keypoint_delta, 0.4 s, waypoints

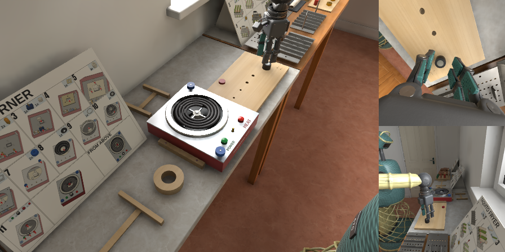R 290 587 897, 0 100 -1, -19 1 98, 43. Camera 664, 1 74 67, 100 -1 0

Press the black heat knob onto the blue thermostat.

R502503500499500500499500500
